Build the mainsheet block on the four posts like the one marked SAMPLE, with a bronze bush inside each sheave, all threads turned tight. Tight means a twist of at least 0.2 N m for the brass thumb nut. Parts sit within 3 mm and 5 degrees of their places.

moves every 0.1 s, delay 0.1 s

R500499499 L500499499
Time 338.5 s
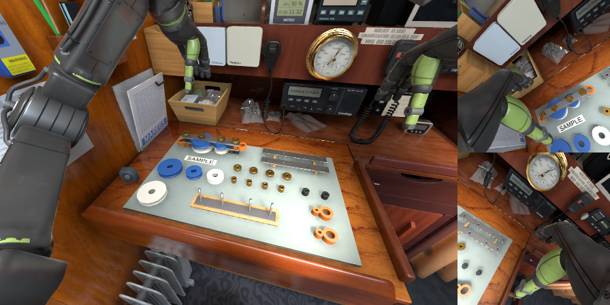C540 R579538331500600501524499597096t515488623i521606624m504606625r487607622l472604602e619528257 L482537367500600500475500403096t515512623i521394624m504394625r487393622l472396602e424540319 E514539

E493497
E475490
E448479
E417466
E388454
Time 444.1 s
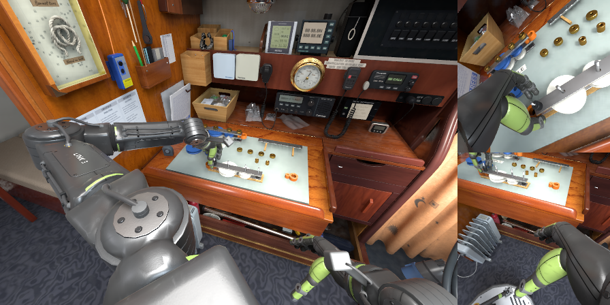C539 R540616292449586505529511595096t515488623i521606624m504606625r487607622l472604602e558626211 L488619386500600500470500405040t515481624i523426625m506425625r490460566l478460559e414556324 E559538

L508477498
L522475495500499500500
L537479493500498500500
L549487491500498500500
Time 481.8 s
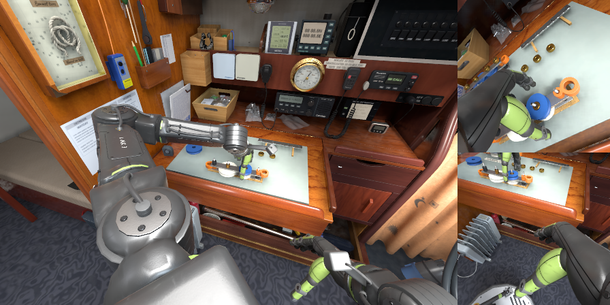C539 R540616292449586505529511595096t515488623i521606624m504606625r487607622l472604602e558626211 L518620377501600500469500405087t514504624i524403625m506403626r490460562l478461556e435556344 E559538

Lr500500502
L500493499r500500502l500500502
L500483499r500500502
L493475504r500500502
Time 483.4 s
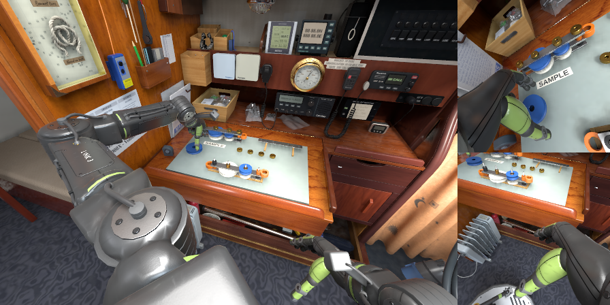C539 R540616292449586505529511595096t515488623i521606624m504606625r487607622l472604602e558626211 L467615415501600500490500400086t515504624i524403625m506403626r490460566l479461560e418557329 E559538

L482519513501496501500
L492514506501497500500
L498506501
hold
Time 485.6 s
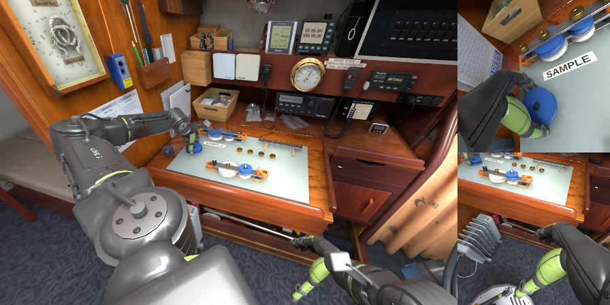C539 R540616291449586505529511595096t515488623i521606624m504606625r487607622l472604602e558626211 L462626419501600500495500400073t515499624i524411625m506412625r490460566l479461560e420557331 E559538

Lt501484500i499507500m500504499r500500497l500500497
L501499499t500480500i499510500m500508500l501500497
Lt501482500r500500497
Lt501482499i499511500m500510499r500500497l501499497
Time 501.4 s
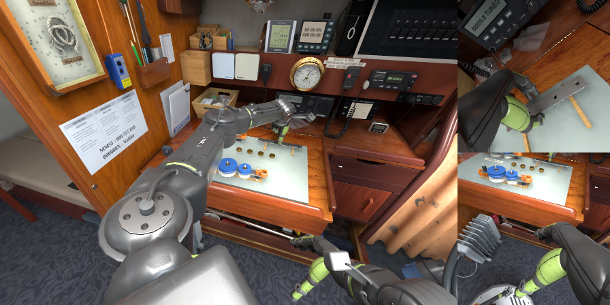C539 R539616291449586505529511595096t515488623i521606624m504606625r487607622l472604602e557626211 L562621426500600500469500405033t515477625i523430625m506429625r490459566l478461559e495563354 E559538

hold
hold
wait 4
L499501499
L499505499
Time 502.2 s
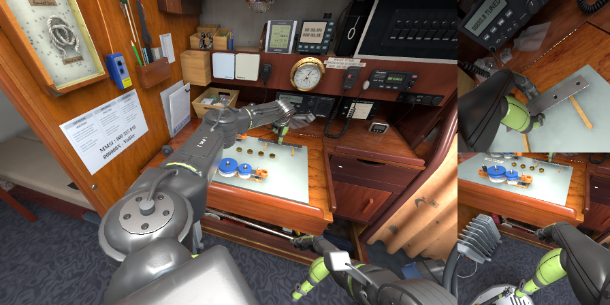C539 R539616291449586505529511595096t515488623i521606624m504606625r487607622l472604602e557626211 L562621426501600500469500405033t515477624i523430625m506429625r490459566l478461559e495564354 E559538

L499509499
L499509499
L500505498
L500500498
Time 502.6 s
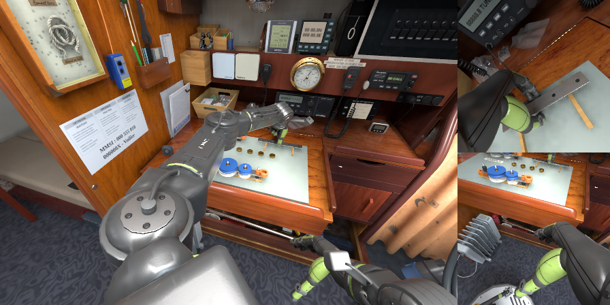C539 R540616291449586505529511595096t515488623i521606624m504606625r487607622l472604602e557626211 L562626426501600500470500405033t515477624i523430625m506429625r490459566l478461559e496565353 E559538

hold
Lt500495500i500504500m500504500
hold
Li500504500m500504500
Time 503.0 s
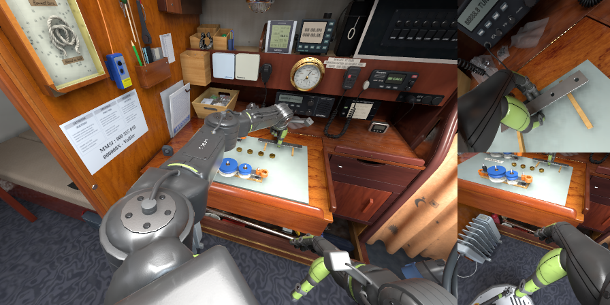C539 R539616291449586505529511595096t515488623i521606624m504606625r487607622l472604602e557626211 L562626426501600500469500405027t515474624i523432625m506432625r490459566l478461559e496566353 E559538

Lt500496500i500504500m500504500
Lt500496500i500499500m500504500
Lt500500499i500499500m500499500
Lt501494498i500503499m500502499
Lt501487497i499507499m500505498r500500497l501500497
Lt501484496i499509498m500508497
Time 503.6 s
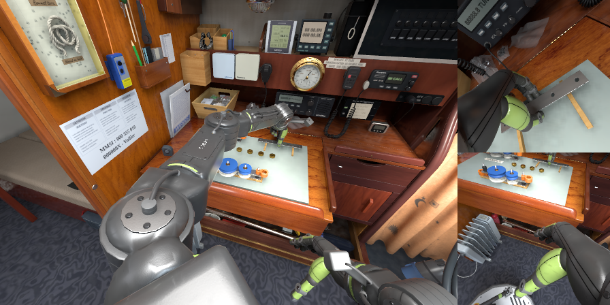C539 R539616291449586505529511595096t515488623i521606624m504606625r487607622l472604602e557626211 L562626426501600500469500405022t515471624i524434625m506434625r490459565l479461559e496566353 E559538

hold
Lt501484496i499509498m499509497r500500497l501500498
Ll500500498
Li499508498r500500497l500500498
L500497498t502484495r500500497l500500498
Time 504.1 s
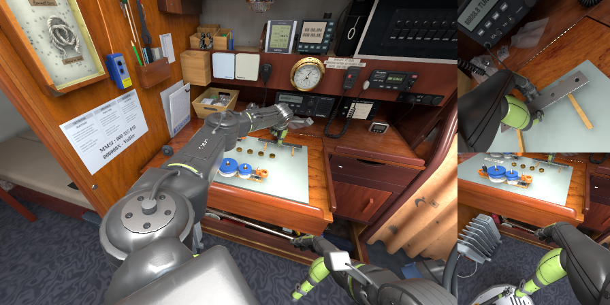C539 R539616291449586505529511595096t515488623i521606624m504606625r487607622l472604602e557626211 L562626426501600500469500405021t515471624i523435625m506435625r491460561l479461555e496565353 E559538

L499489498
L498479497m500508497r499499497l500499498
L491469491e480483506
L482463484
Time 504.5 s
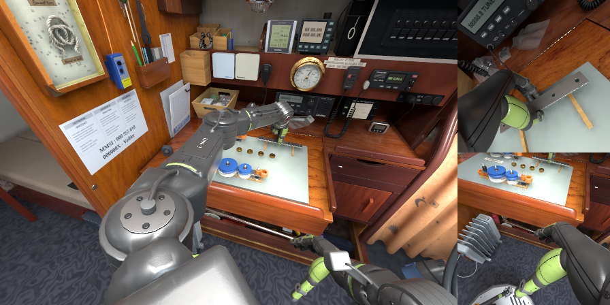C539 R539616291449586505529511595096t515488623i521606624m504606625r487607622l472604602e557626211 L561621426501600500469500405021t515471624i524435625m506435625r490459558l479460553e491562354 E559538

L472467476t501484495r500499499l500499499
L466473470
L463481467
L462485466r500498499l500499499
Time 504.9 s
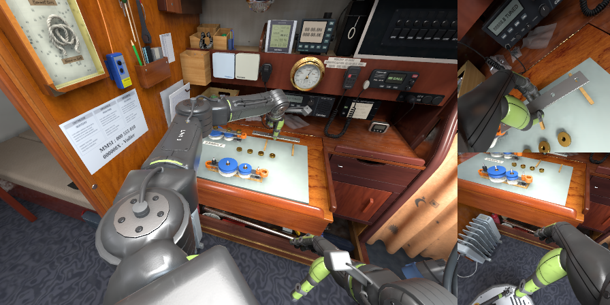C539 R539615291449586505529511595096t515488623i521606624m504606625r487607622l472604602e557626211 L550608415501600501469501405021t515471624i524435625m506435625r490458557l478459551e470556356 E559538

L462489466
L461491465
L460495465
L460497465
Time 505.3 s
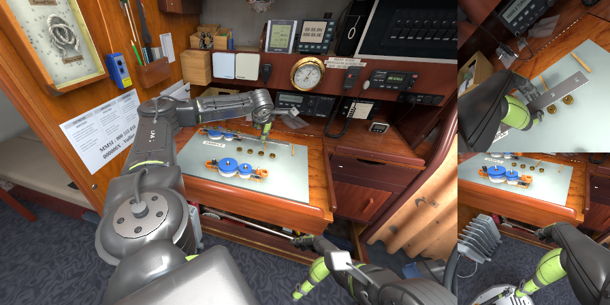C539 R540615291449586505529511595096t515488623i521606624m504606625r487607622l472604602e557626211 L533605401501600501469501405021t515471624i524435625m506435625r490457556l478458551e449556351 E559538

L461500465
L461502466
L463506468
Re500499501 L468510471e467501477
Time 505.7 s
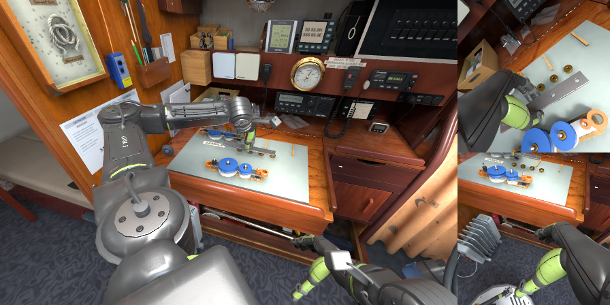C539 R540615292449586505529511595096t515488623i521606624m504606625r487607622l472604602e558626211 L517606387501600501470501405021t515471624i524435625m506435625r490457556l478458551e432555342 E559538

L478512479
L488511488
L495507494
L498502498
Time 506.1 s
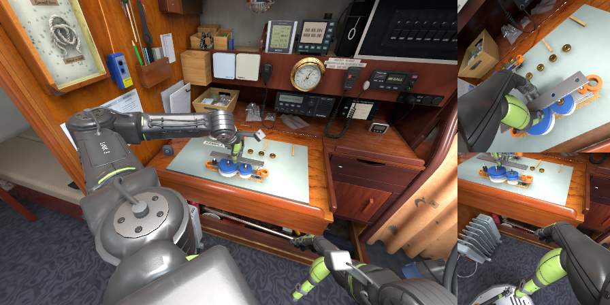C539 R540615292449586505529511595096t515488623i521606624m504606625r487607622l472604602e558626211 L508611380501600500469501405021t515471624i524435625m506435625r490457556l478458551e426556337 E559538

hold
hold
hold
hold
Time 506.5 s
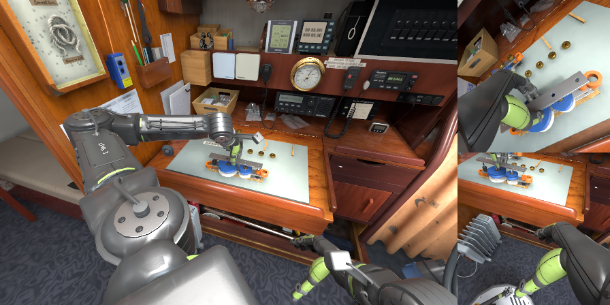C539 R540615292449586505529511595096t515488623i521606624m504606625r487607622l472604602e558626211 L508612380501600500469500405021t515471624i524435625m506435625r490457556l478458551e425556336 E559538

L502498500
hold
hold
hold
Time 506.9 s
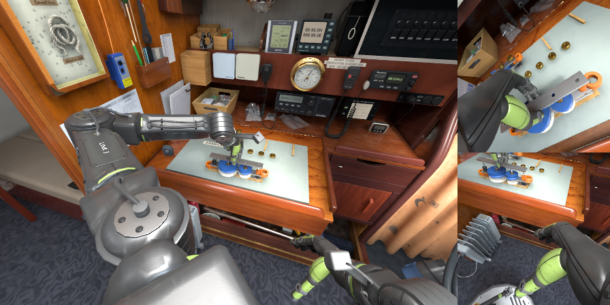C539 R540615292449586505529511595096t515488623i521606624m504606625r487607622l472604602e558626211 L508612380501600500469500405021t515471624i524435625m506435625r490457556l478458551e426556337 E559538

hold
L500499499500500498500
L500500499
L500502499
L501503499
L501503499
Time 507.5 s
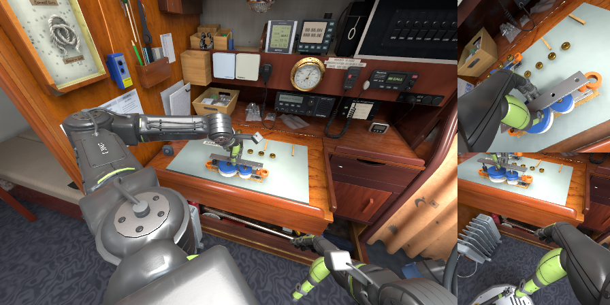C539 R540615292449586505529511595096t515488623i521606624m504606625r487607622l472604602e558626211 L508613380502600500469501405021t515471624i524435625m506435625r490457556l478458551e425556336 E559538

L501503499500501500500
L500504499
L500504499
L500503499
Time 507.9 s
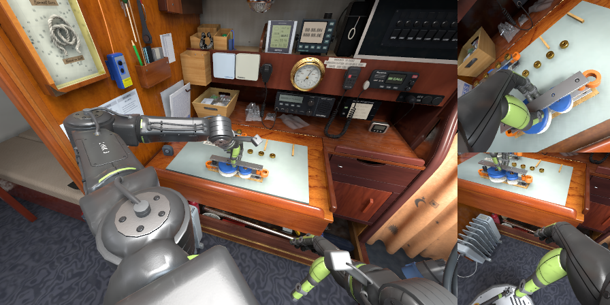C539 R540615292449586505529511595096t515488623i521606624m504606625r487607622l472604602e558626211 L508615380502600500469501405021t515471624i524435625m506435625r490457556l478458551e425556336 E559538

L501502499
hold
hold
L500498499
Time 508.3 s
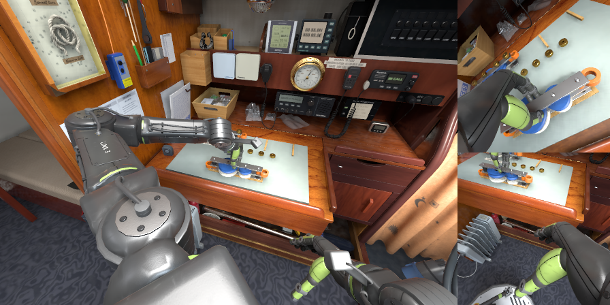C539 R540615292449586505529511595096t515488623i521606624m504606625r487607622l472604602e558626211 L508616380503600500469501405021t515471624i524435625m506435625r490457556l478458551e426556337 E559538

hold
Lt500492498i500504499m500504499
Lt499500500i500501500m500501500
Lt500502500i500498500m500498500
Lt500504500i500496500m500496500
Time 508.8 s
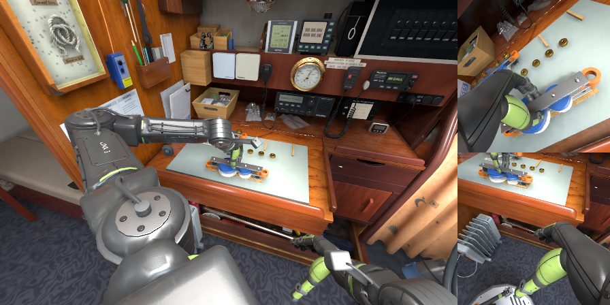C539 R540615292449586505529511595096t515488623i521606624m504606625r487607622l472604602e558626211 L508616380503600500469501405024t515473625i524434626m507434625r490457556l478458551e426555337 E559538

Lt500506500i500493500m500493500r500501502l500501501
Li500495500m500495500r500504504l501503503
Lt500503500r500501505l500502504
Lr500501503l501502506
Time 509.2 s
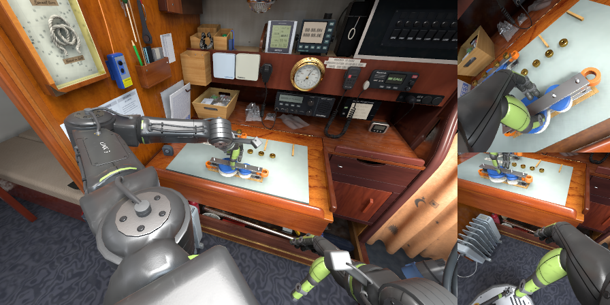C539 R540615292449586505529511595096t515488623i521606624m504606625r487607622l472604602e558626211 L508616380503600500469501405035t515478624i524428626m507428625r490459559l478460553e426556337 E559538

Lr500499505
Ll501500504
L500495499
L500487499r500500502l500500502
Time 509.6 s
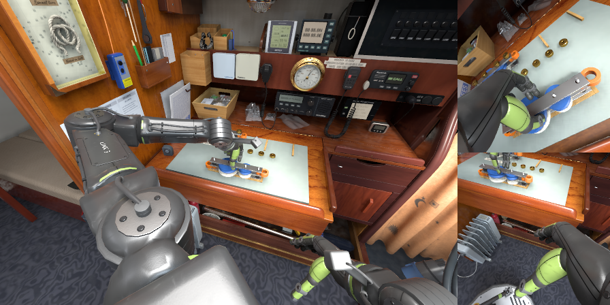C539 R540615292449586505529511595096t515488623i521606624m504606625r487607622l472604602e558626211 L508616380502600500469501405035t515478624i524428626m507428625r490459564l479461559e425555336 E559538

L502481507500499500500
L504479520500497500500r500501501
L507484533500496501500r500501501
L508493543500495501500
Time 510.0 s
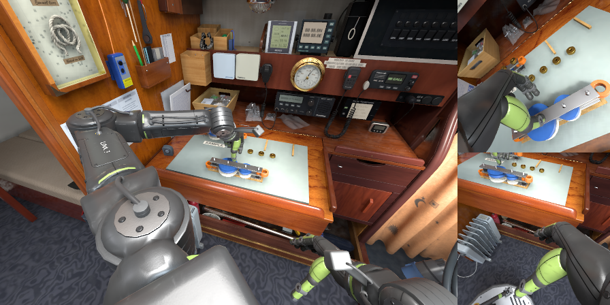C539 R540615292449586506529511595096t515488623i521606624m504606625r487607622l472604602e558626211 L509608388502600500472500404035t515478624i524428626m507428625r490459565l478461560e429556339 E559538

L509502547500495501500
L509508546501495501500
L508515542501495501500
L506522535501494500500
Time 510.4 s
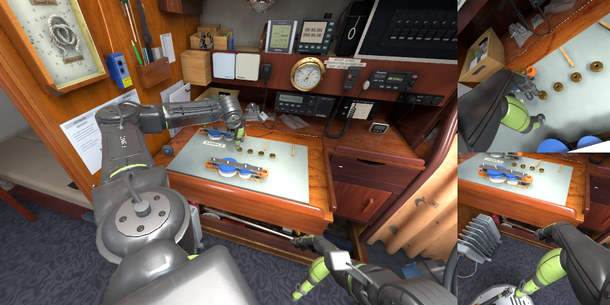C539 R540615292449586505529511595096t515488623i521606624m504606625r487607622l472604602e558626211 L513612408501600499479500402035t515478624i524428626m507428625r490460566l478461560e440556347 E559538

L504524525501495500500
L502521512501496501500
L501514504501497501500
L500505500501498500500
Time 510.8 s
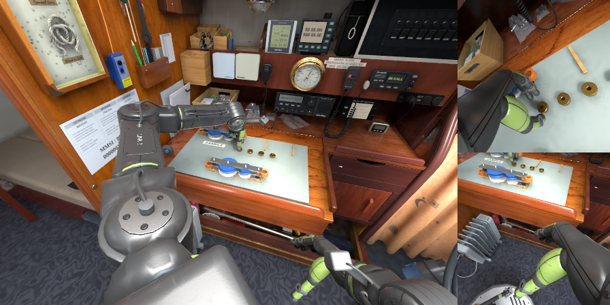C539 R540615291449586505529511595096t515488623i521606624m504606625r487607622l472604602e558626211 L514621415500600500486500401035t515478624i524428626m507428625r490460566l478461560e446558350 E559538

hold
hold
hold
hold
L500503499
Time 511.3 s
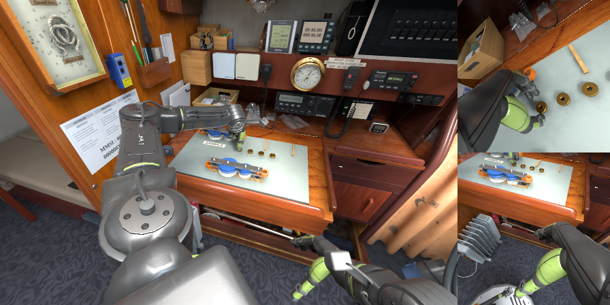C539 R540615291449586505529511595096t515488623i521606624m504606625r487607622l472604602e558626211 L514621415500600500486500401035t515478624i524428626m507428625r490460566l478461560e446558350 E559538

L500507499
L500509499
L500509499
L500506499
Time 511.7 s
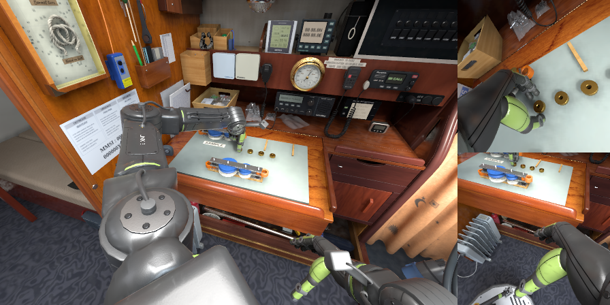C539 R540615291449586505529511595096t515488623i521606624m504606625r487607622l472604602e558626211 L514625415500600500486500401035t515478624i524428626m507428625r490460566l478461560e447558350 E559538

hold
hold
Lt500495500i500506500m500505500
hold
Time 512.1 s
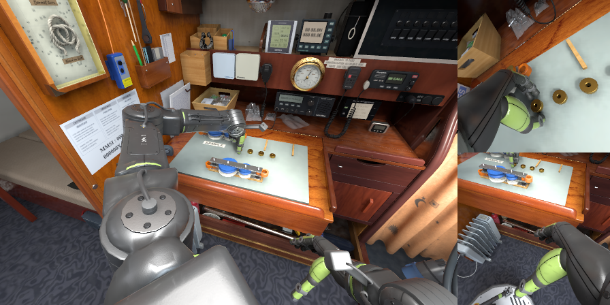C539 R540615292449586505529511595096t515488623i521606624m504606625r487607622l472604602e558626211 L514626415500600500486500401034t515477624i524429626m507429625r490460566l478461560e447558350 E559538

Lt500495500i500506500m500505500
Lt500496500i500506500m500505500
Lt500496500i500506500m500505500
Lt500496500i500506500m500505500
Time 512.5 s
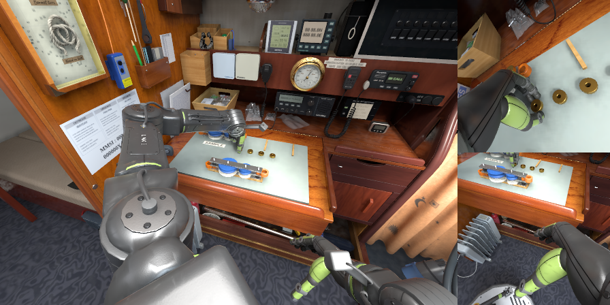C539 R540615292449586505529511595096t515488623i521606624m504606625r487607622l472604602e558626211 L514626415500600500486500401021t515472625i524437626m507436625r490460566l478461560e447558350 E559538

Lt500501500i500501500m500505500
Lt501496499i499502499m500501499
Lt501490497i499504498m500503498r500500498l501500498
Lt501484496i499506498m499504498r500500497
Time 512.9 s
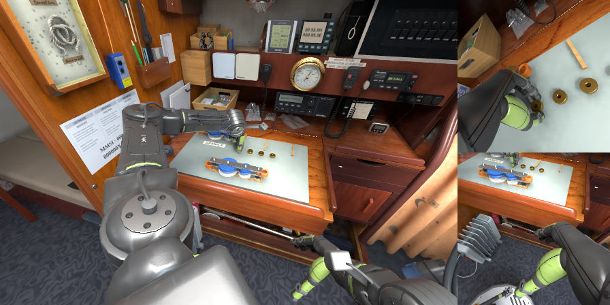C539 R540615292449586505529511595096t515488623i521606624m504606625r487607622l472604602e558626211 L514626415500600500486500401019t515472624i524439625m507437625r490460565l479461559e447558350 E559538

Lt501486496m499505498l501500497
Li499507498m500506498r500500497l501500497
Lr500500497
Li499508498r500500497l501500497
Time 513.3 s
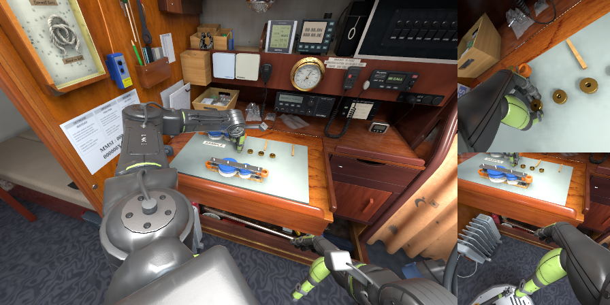C539 R540615291449586505529511595096t515488623i521606624m504606625r487607622l472604602e558626211 L514626415500600500486500401017t515470624i524438625m507437625r490460562l479461556e447558350 E559538

hold
L500497499r500500497l500500498
L500489499
L499479498
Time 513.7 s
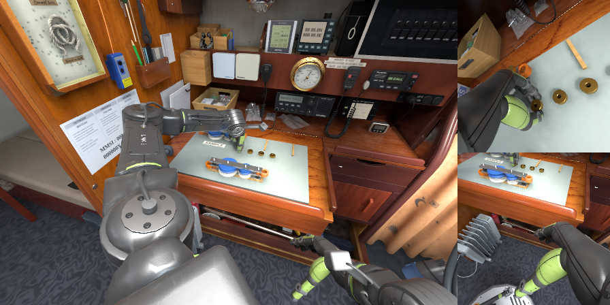C539 R540615291449586505529511595096t515488623i521606624m504606625r487607622l472604602e558626211 L514624415500600500486500401017t514470624i524439626m507437625r491460559l479461553e447558350 E559538

L493470492500495500500t502488497r499499498l500499499
L486464485500490500500
L478468475500487500500
L471476467500486500500r500499499l500499499
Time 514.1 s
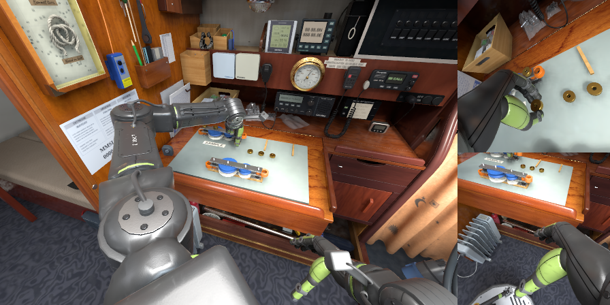C539 R540615291449586505529511595096t515488623i521606624m504606625r487607622l472604602e558626211 L509612409501600500499500400017t515470624i524439626m507437625r490459557l479460552e440556347 E559538

L466485463500485500500e470499483
Re500500503 L465492462500484500500e472502481
L467498463499484501500r500498499l500499499e475501483
L470502466499484501500e479499484
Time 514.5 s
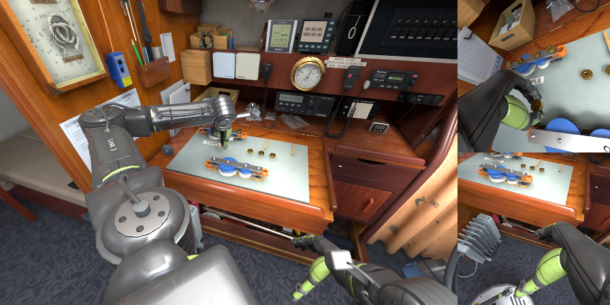C539 R540615292449586505529511595096t515488623i521606624m504606625r487607622l472604602e558626212 L494607394501600501521501402017t515470624i524439626m507437625r490458556l478459551e428556339 E559538

L478507475499486500500e487500490
L487509485499489500500e494500496
L494506493500493501500e499500500
L498502497500497501500e500500501
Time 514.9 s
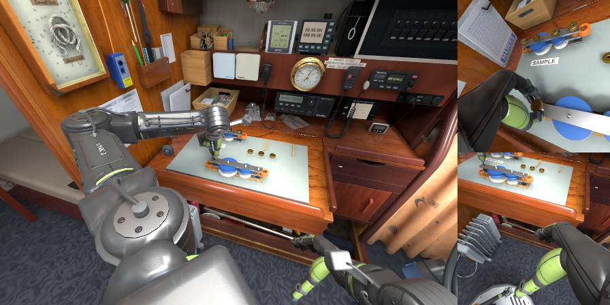C539 R540615292449586505529511595096t515488623i521606624m504606625r487607622l472604602e558626211 L487611387500600501537501407017t515470624i524439626m507437625r490457556l478458551e425556336 E559538

Le500500501
hold
hold
L501500500
hold
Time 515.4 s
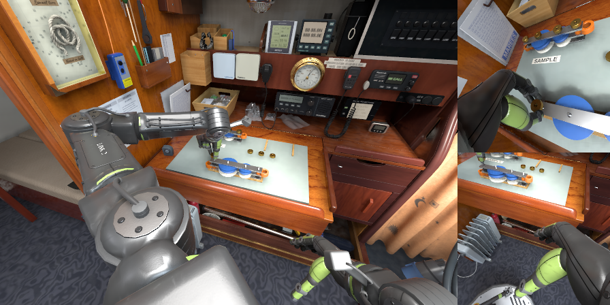C539 R540615292449586505529511595096t515488623i521606624m504606625r487607622l472604602e558626211 L487611387500600500538500407017t515470624i524439626m507437625r490457556l478458551e425556336 E559538

L501501499
L501502499
L501503499
L501503499
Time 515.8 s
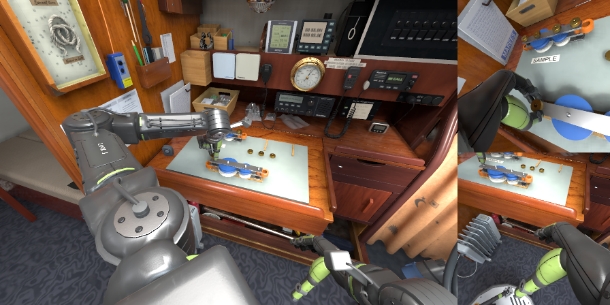C539 R540615292449586505529511595096t515488623i521606624m504606625r487607622l472604602e558626211 L488613387500600500538500407017t515470624i524439626m507437625r490457556l478458551e425556336 E559538

L500503499
L500502499
L500502499
L501502499
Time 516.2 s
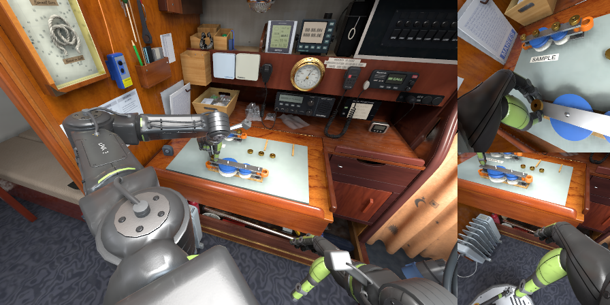C539 R540615292449586505529511595096t515488623i521606624m504606625r487607622l472604602e558626211 L487614387500600501538500407017t515470624i524439626m507437625r490457556l478458551e425556336 E559538

L501502499t503487497
L500498499
hold
hold
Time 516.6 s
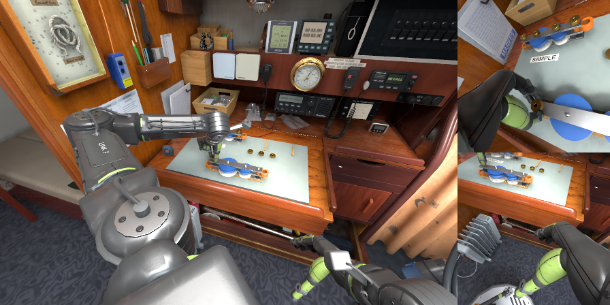C539 R540616292449586505529511595096t515488623i521606624m504606625r487607622l472604602e558626211 L487614387500600500538500407017t515471624i524439626m507438625r490457556l478458551e425556336 E559538

L501499499
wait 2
L501499499500498500500t501494499i499504499m500503499
L501499499500493500500t500499500i500501500m500501500
L501499499500489500500t501500500i500499500m500500499
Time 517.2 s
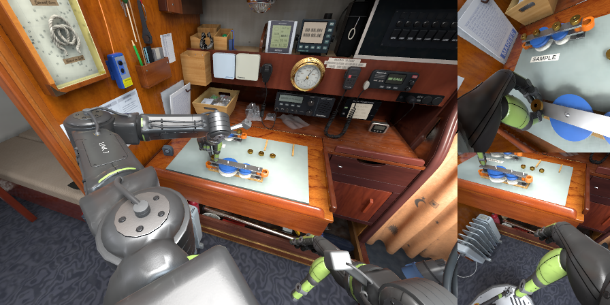C539 R540615292449586505529511595096t515488623i521606624m504606625r487607622l472604602e558626211 L488614387500600500542500409018t515471625i524439626m507437626r490457556l478458551e426556337 E559538

L501499499500487500500t501499500i500501500m500501500
L500499499500499500500i500501500m500501500
L500499500500520500500
L500499499499539500500
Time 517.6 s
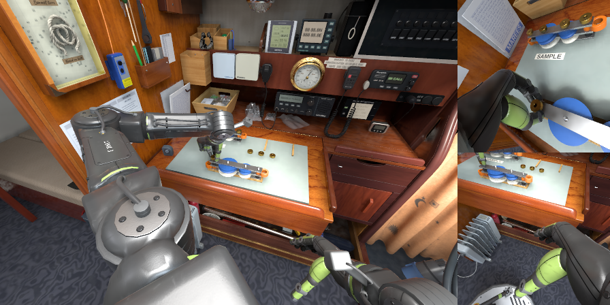C539 R540616292449586505529511595096t515488623i521606624m504606625r487607622l472604602e558626211 L487614387500600500539500408020t516472625i525438626m507436626r490457556l478458551e425555336 E559538

L500499498500549500500t500498499m500502499e468498468
L500499499500551499500i499501499
L500499499500548499500t499497499
L501498499500543499500e488496483
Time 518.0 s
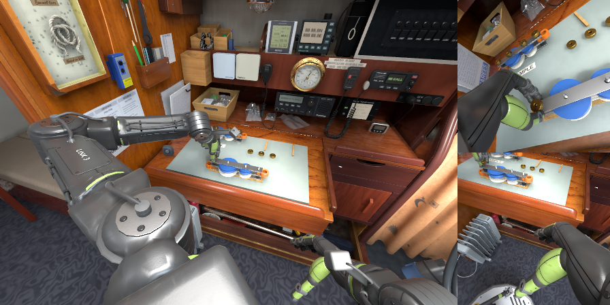C539 R540615292449586505529511595096t515488623i521606624m504606625r487607622l472604602e558626211 L488614387500600499469499405019t516472624i524437626m507437625r490457556l478458551e415554325 E559538

L501498499501539499500t498497499
L501498499501535499500t499496499i499504499m499502499r500503510l501503509
L501498499501532499500t500492498i499506498m499504498r500503508l501502507e500503500
L501498500500532500500t501488497i499508498m499506498r500501504l501501503
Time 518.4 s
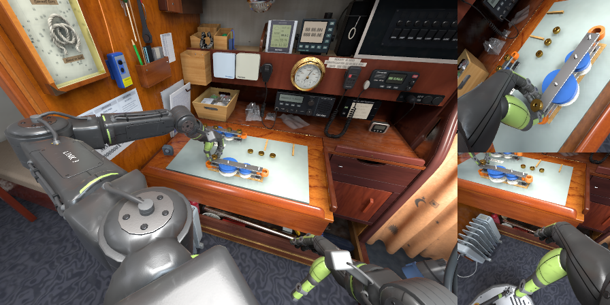C539 R540615292449586506529511595096t515488623i521606624m504606625r487607622l472604602e558626211 L488614387500600500426500433019t516471624i524438626m506437625r490460563l479461557e413553322 E559538

L501498500500534500500t501487497m500506498r500500497l501499498
L501498499501538500500t500488497r500500497
L501498499501542500500r500500497l500500498
L501498499500547500500t500490497i498506498m500504498r500500497l500500498e522512525
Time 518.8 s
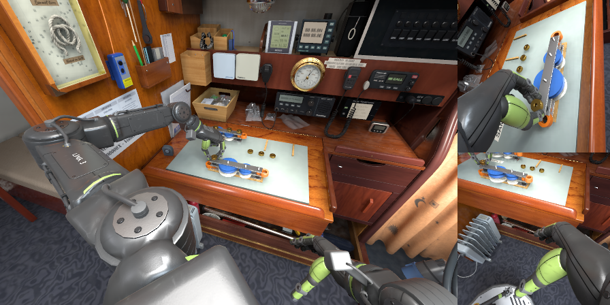C539 R540615292449586506529511595096t515488623i521606624m504606625r487607622l472604602e558626211 L487614387500600501402500482017t516470624i524438626m506438625r490460560l479460555e417557327 E559538

L501498499500552500500t499495499i499504499m500502500l500500498
L501498500500556500500t499496499i499503499m500501500r499499499l500499499
L501498500500558500500
L501499499500555500500m500502499r500499501l500500501
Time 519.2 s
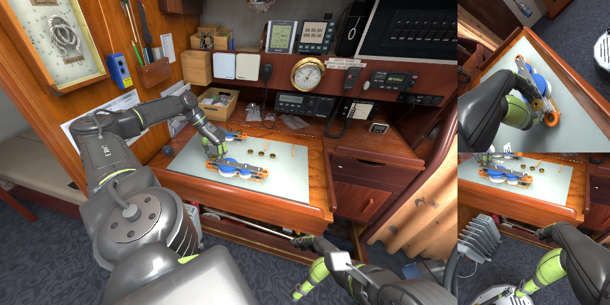C539 R540616291449586505529511595096t515488623i521606624m504606625r487607622l472604602e558626211 L487614387501600500419501558018t516471624i524438626m506437626r490459558l478459553e431558341 E559538

L501499499500548500500t499496499r500500502
Lt499498500i500502500m500501500r500500501
L500498499501491501500t500499500i500499500m500499500r500500499l500500499
L500499498501463501500t500502500i500498500m500497500
